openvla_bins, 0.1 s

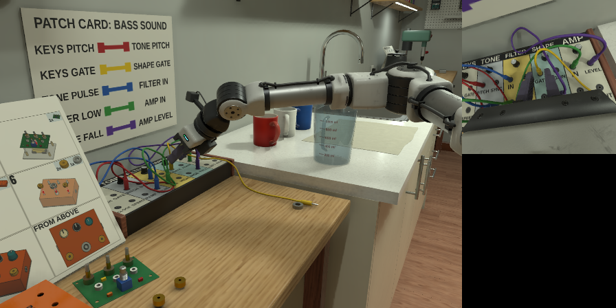R -135 6 942, -61 54 58, 53 -27 81, 23. Base. Camera 342, 0 -95 -30

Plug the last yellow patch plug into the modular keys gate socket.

138 121 121 120 131 112 53 128 128 128
